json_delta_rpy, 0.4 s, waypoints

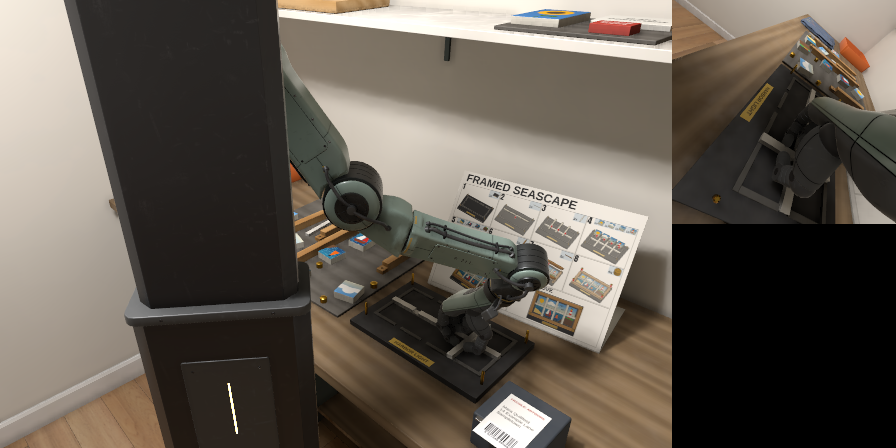R 64 -442 16, -8 -4 -100, 79 60 -9, 2, tips 22 40 128, 24 68 130, 8 54 76, -13 51 68. Base. Camera -776 -138 782, 88 -5 -47, -7 -100 -3

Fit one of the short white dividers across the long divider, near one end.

{"arm": {"position": {"x": -0.2, "y": -1.4, "z": -1.6}, "rotation": {"roll": 2.8, "pitch": -3.4, "yaw": 0.0}, "grip": 0.00, "thumb": {"thumb_x": 0.4, "thumb_y": 4.2, "thumb_z": -2.3}, "index": {"index_x": 0.5, "index_y": -4.8, "index_z": -2.5}, "middle": {"middle_x": 0.0, "middle_y": -0.4, "middle_z": 0.2}, "ring": {"ring_x": 0.0, "ring_y": -0.8, "ring_z": 0.4}}}
